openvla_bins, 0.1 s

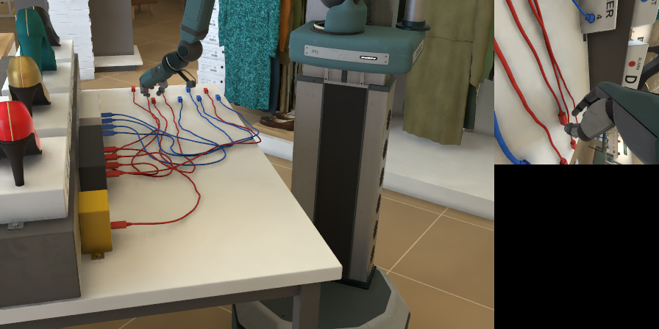R -302 -229 1954, -13 40 91, -97 15 -20, 8, tips 15 30 124, 16 64 125, 6 44 74. Base. Camera 628, 2 -91 -41

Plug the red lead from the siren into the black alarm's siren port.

128 132 130 128 128 128 8 128 128 128 128 127 128 128 128 127 128 128 128
